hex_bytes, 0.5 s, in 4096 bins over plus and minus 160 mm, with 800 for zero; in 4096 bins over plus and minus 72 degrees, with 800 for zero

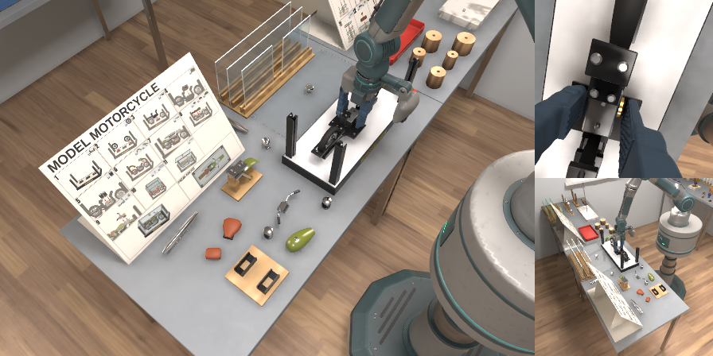R 224 872 755, 0 100 0, 78 0 -62, 42. Base. Camera 1706, -2 83 55, 100 2 0

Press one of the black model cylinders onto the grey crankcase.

70C82A4327D682080494B800800800
